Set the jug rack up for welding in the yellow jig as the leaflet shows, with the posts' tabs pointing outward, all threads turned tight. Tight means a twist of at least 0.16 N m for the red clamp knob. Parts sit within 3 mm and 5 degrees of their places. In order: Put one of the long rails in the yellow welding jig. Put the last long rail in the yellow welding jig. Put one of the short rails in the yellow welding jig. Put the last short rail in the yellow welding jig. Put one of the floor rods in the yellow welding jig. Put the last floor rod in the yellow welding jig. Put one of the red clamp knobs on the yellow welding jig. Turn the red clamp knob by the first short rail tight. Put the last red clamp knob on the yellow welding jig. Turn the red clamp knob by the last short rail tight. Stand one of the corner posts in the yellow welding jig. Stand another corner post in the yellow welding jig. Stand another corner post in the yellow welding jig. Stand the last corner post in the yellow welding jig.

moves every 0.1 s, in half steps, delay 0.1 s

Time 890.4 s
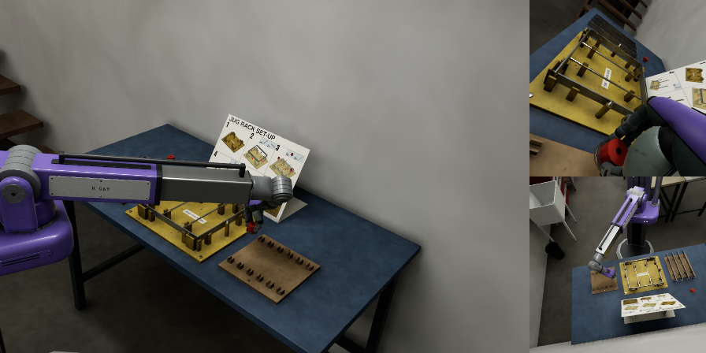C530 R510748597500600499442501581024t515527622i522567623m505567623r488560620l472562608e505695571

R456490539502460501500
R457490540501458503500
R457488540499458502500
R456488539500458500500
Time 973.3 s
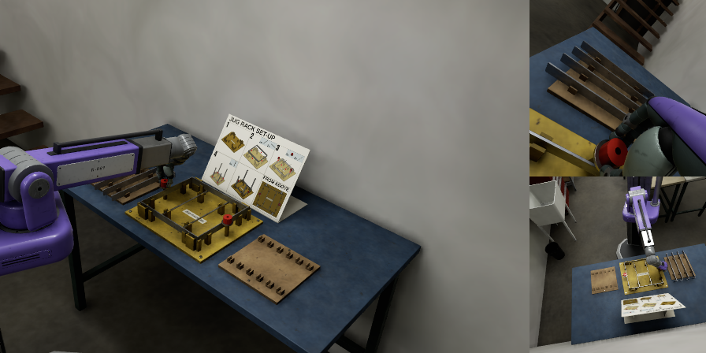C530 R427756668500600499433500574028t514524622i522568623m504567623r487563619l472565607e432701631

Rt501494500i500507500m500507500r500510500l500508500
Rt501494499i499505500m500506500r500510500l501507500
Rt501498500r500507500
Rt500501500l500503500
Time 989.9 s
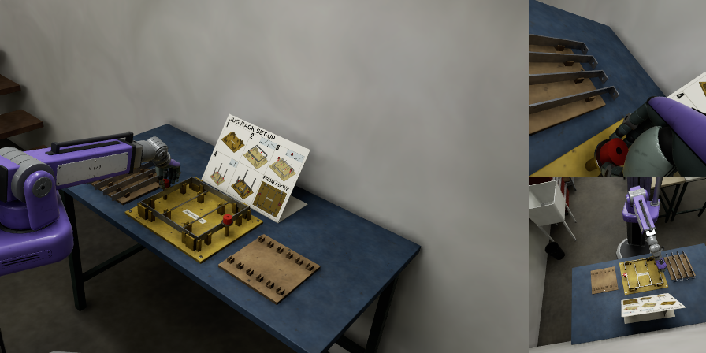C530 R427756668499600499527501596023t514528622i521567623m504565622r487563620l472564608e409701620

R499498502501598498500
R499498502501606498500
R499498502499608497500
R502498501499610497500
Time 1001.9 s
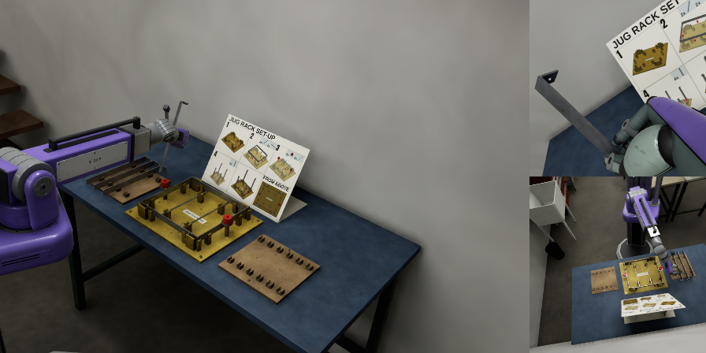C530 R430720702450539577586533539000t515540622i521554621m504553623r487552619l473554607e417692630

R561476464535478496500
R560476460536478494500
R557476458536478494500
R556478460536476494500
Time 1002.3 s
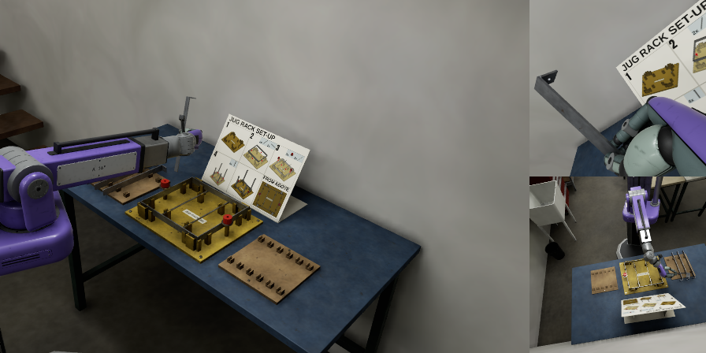C530 R442715696439522576579519558000t515540622i521554621m504553623r487552619l473554607e433698622

R556480464536478494500
R554488468536478494500
R547498469533480495500m500496498
R535514477526486497500
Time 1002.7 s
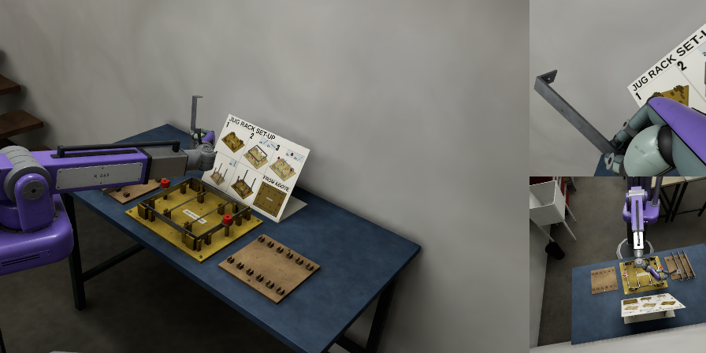C530 R453711689428507569569500572000t515540622i521554621m504553623r487552619l473554607e451706618

R521524483518490499500
R508518493509494500500
hold
R499498497
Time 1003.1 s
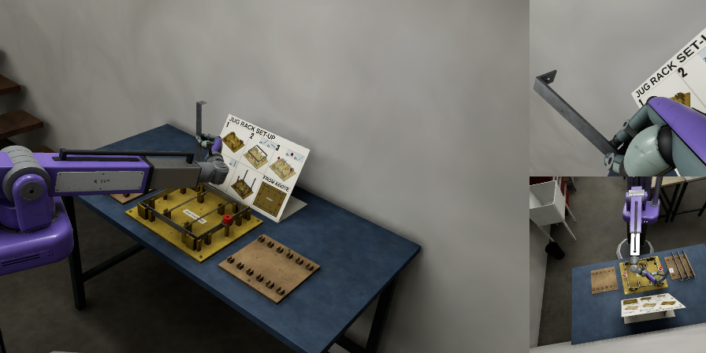C530 R458715686423499564563489577000t515540622i521554621m503553623r487552619l473554607e459715618

hold
hold
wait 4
R499498497
R498502499
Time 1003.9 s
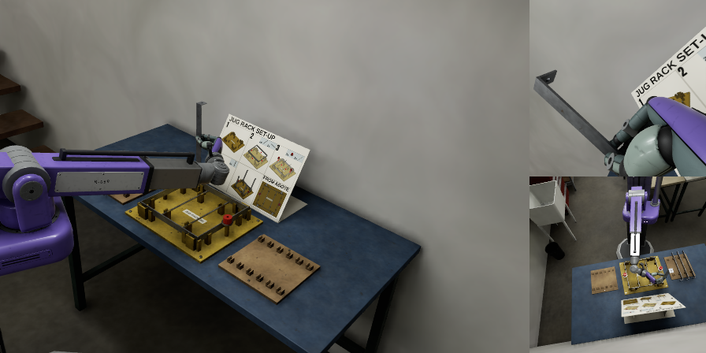C530 R458715686423500564563489577000t515540622i521554621m503553623r487552619l473554607e460715618

R500506500502498501500
R499508502
R501510503
R499510502499498502500
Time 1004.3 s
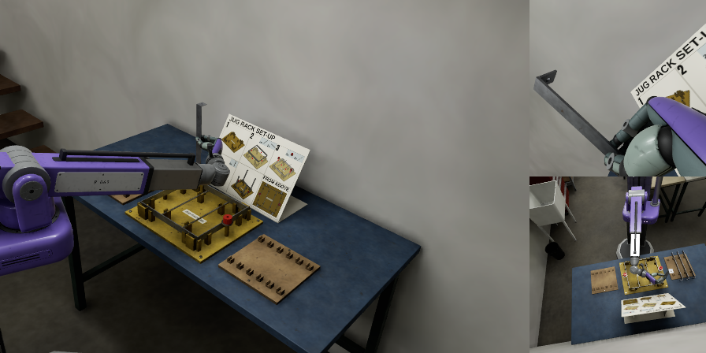C530 R458716686422499563563489577000t515540622i521554621m503553623r487552619l473554607e460717619

R500510500499496502500
R499508502
R499508502502498501500
R499508502
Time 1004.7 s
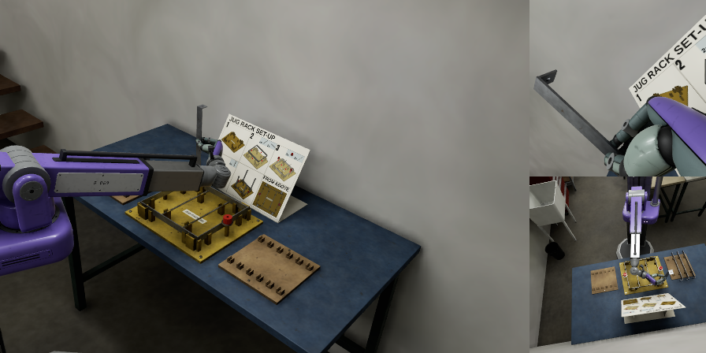C530 R458719687421498562561490578000t515540622i521554621m503553623r487552619l473554607e461719620

R500510500
R501508498500498500500
R498506495
R497504492
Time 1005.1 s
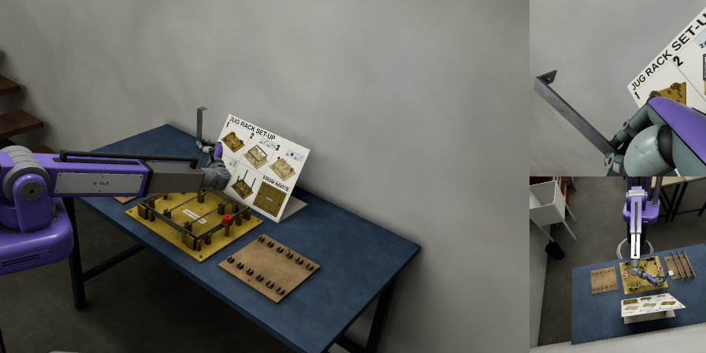C530 R458721688421498561561490579000t515540622i521554621m503553623r487552619l473554607e462721621

R493500490
R492498490
R490498489
R492500488
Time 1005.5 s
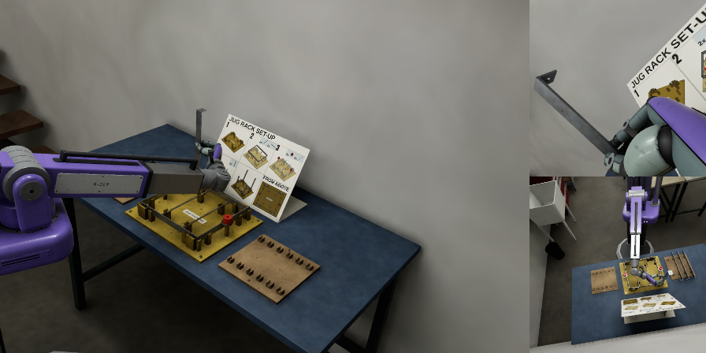C530 R457722686421498561561490579000t515540622i521554621m503553623r487552619l473554607e461722620

R495502491
R498506495
R499508497
R500508500503500497500
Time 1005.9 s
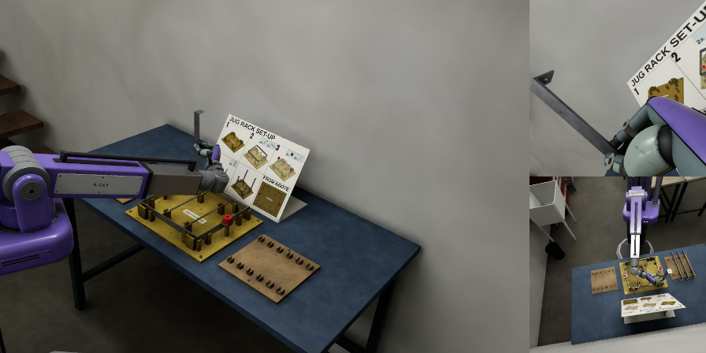C530 R456723685421498561561490579000t515540622i521554621m503553623r487552619l473554607e460723619

R502508501504500495500m501497499
R504506502506500496500
R504506502506500496500
R504508502
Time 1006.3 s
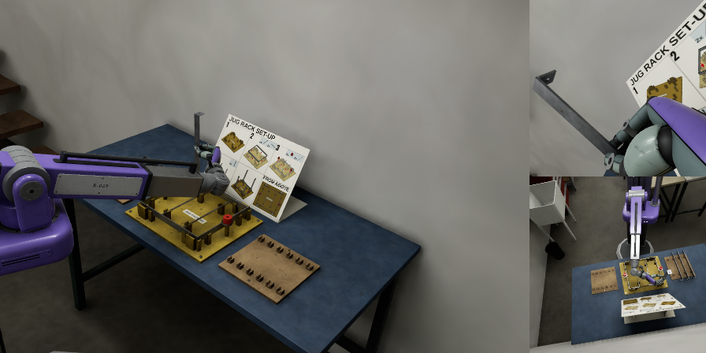C530 R456725686421498561560486579000t515540622i521554621m504553624r487552619l473554607e461725619

R502510501
R501508498
R499508497
R499510497
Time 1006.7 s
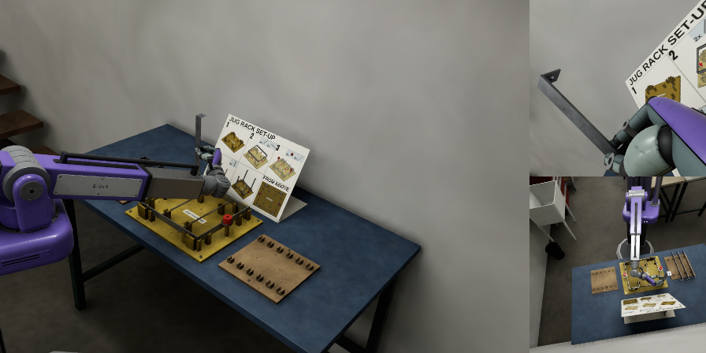C530 R457728686420498561560485578000t515540622i521554621m504553623r487552619l473554607e462728620

R499510497501500498500
R499508497
R499508497
R499508497
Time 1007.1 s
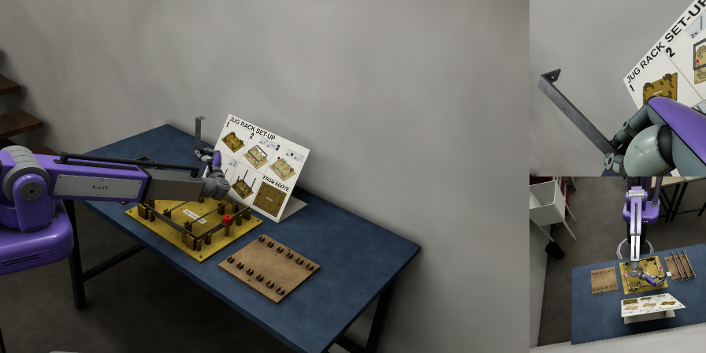C530 R457730686420498561560484578000t515540622i521554621m504553623r487552619l473554607e462730620

R499510497
R499510497
R499510497
R499508497
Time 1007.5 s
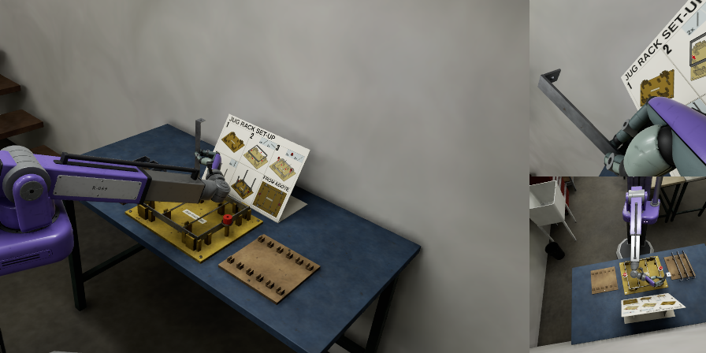C530 R457733686420498561560484578000t515540622i521554621m504553623r487552619l473554607e462732620

R499508497
R499510497
R499506497
R499502497
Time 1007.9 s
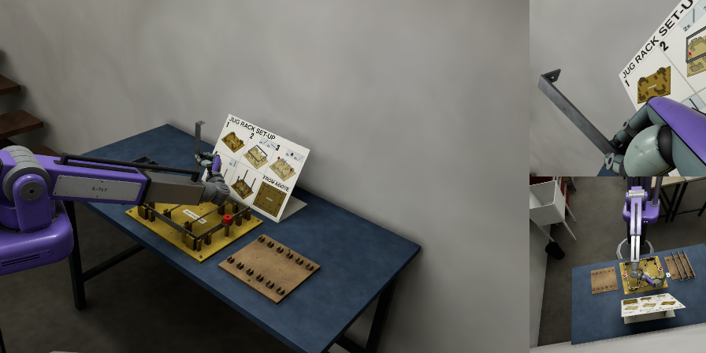C530 R457735686420498561560484578000t515540622i521554621m504553623r487552619l473554607e462734620

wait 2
R501500498t500510496i500495498m500498499
R503500499t500503499i500498500m500499500
Rt500499500i500501500m500501500
R501500498r500501500l500501500
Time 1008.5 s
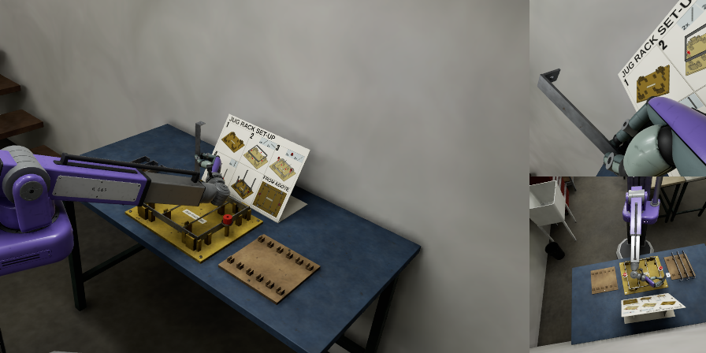C530 R457736686420498561560484578000t516540623i521554621m504553624r487552619l473554607e462735621

Rt499499500i500501500m500501500r500502500l500502500
Ri500501500m500502500
Rt499497500i500503501m500503500r500504500l500504501
Rt499494499i500506501m500508499r500507500l500506500
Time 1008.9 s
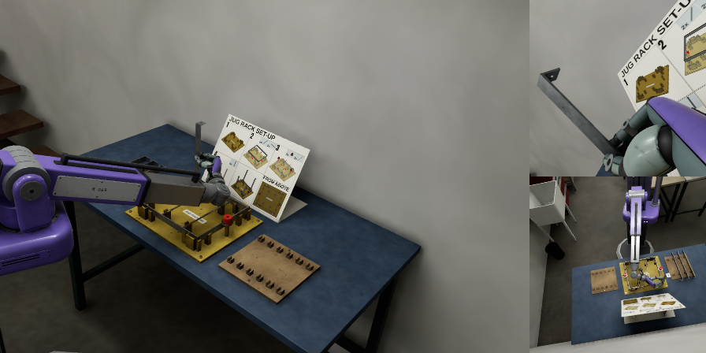C530 R457736687420498561560484578003t516538623i521556621m504555624r487554619l473556607e462735621

Rt500492499i500509501m500510499r500508500l500508501
Rt500494499i500506501r500509501l500507500
Rl500505500
Ri500501500l500504500
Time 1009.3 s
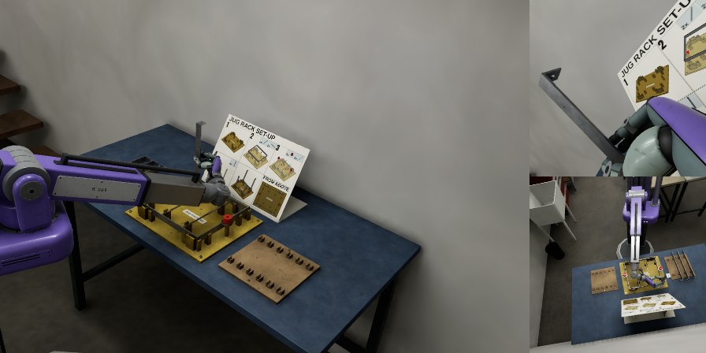C530 R457736687420498561560484578019t515530622i521564623m504565623r487563619l473564608e462735621

Rl499504500
Rl499504500
Rl499503500
hold
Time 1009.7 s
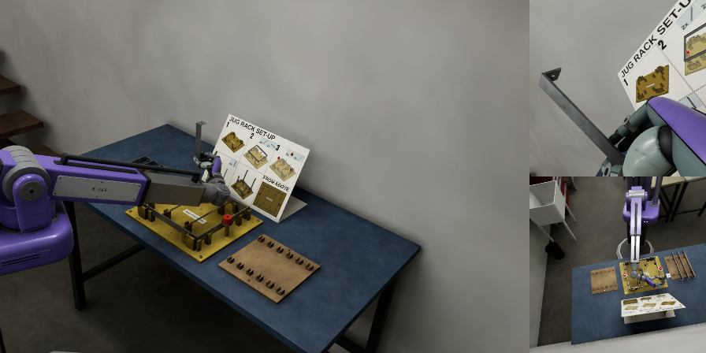C530 R457736687420498561560484578020t515530622i521565623m504565623r487565620l472569608e462735621

hold
R523498480
R544498461
R553496452496504500500
R538496456487506500500
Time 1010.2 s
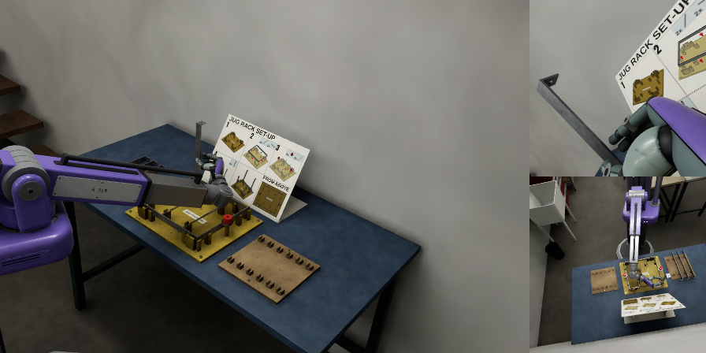C530 R461736683421498561560484578020t515530622i521565623m504565623r487565620l472570608e466735618

R508494464478512501500
R480494471470516499500
R461494475465520499500
R452496480465520499500
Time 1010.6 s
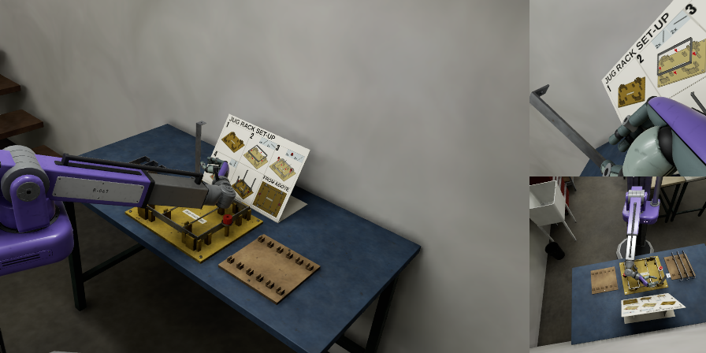C530 R465736676425507566566495575020t515530622i521565623m504565623r487565620l472570608e464729609

R450498488465520499500
R451498493465520499500
R452496500465520499500
R452496504463520498500
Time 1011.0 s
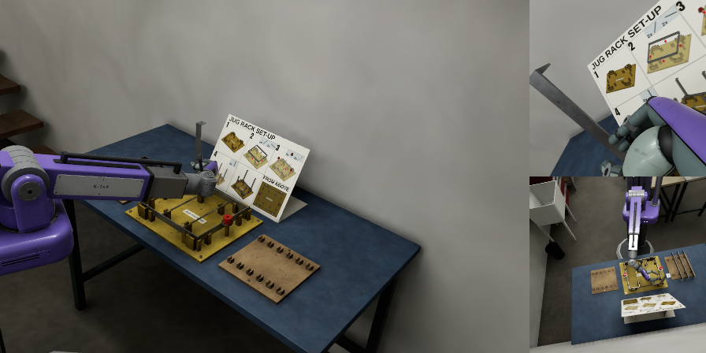C530 R456736674435524572576512564020t515530622i521565623m504565623r487565620l472570608e448717605

R451498510462520500500
R452500513464520501500
R452500513465520499500
R450502512465522499500
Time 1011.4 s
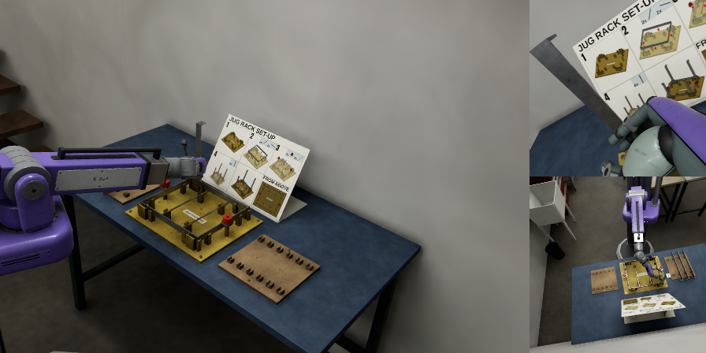C530 R446737676445542572583527548020t515530622i521565623m504565623r487565620l472570608e433706608

R449504514466522497500
R449506516464522497500
R448504518464522497500
R445506519464524497500
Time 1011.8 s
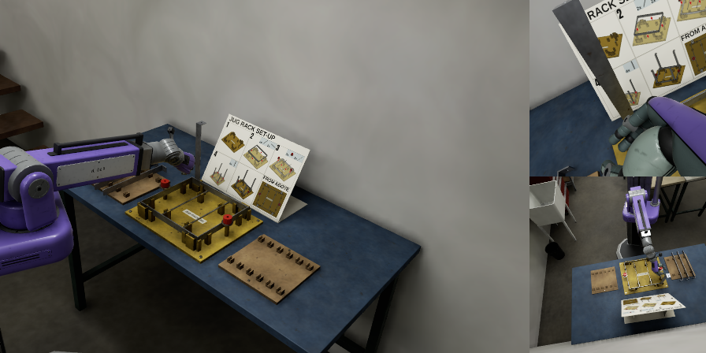C530 R437739679456559567589535528020t515530622i521565623m504565623r487565620l472570608e418697616

R447506520466524497500
R447510520467524496500
R448510518467526496500
R448512518467526496500
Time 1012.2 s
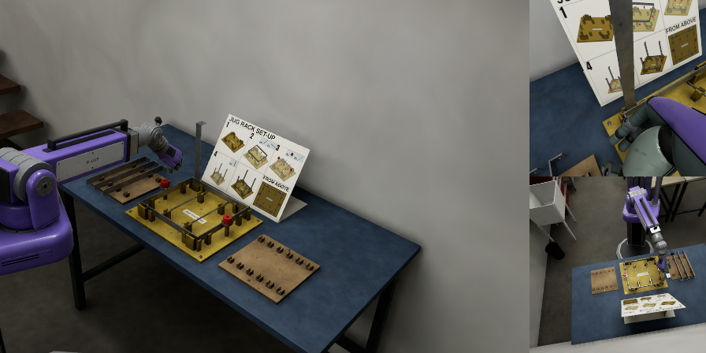C530 R426741683468575557593537505020t515530622i521565623m504565623r487565620l472570608e404692628

R450512517468526494500
R450514519468526492500
R447516520470526493500
R444518521469526495500
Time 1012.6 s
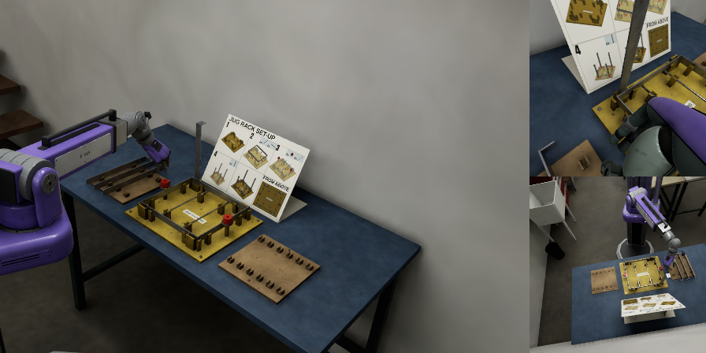C530 R416744686481588544593531480020t515530622i521565623m504565623r487565620l472570608e391690643

R445520519467526496500
R445522519467524496500
R446520521468524494500
R447520520468526494500
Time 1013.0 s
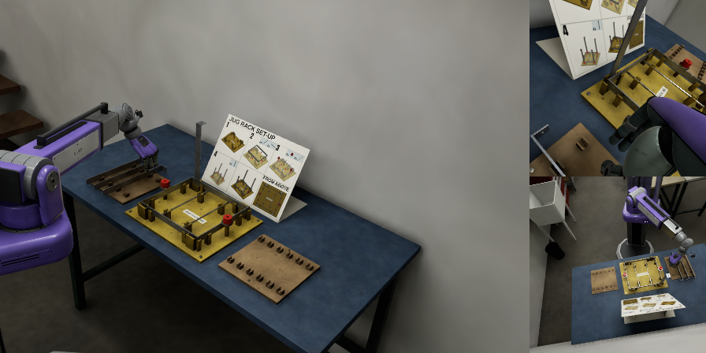C530 R406749690491596527589520458020t515530622i521565623m504565623r487565620l472570608e379693660

R450522519469526495500
R455528517471522496500
R467536514479516497500
R481538509486512498500
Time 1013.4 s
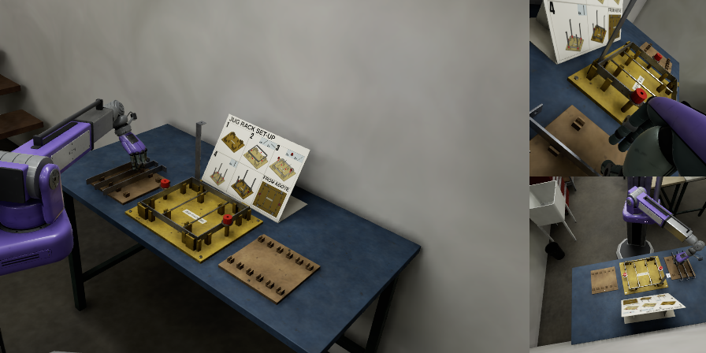C530 R396753693499600507580505441020t515530622i521565623m504565623r487565620l472570608e369698678

R492526503
R498510499497502501500
hold
hold
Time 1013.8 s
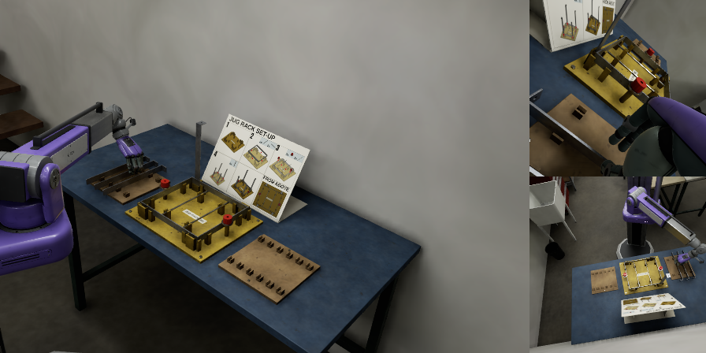C530 R393759694500600501577500436020t515530622i521565623m504565623r487565620l472570608e367704684

hold
hold
R503500499
hold
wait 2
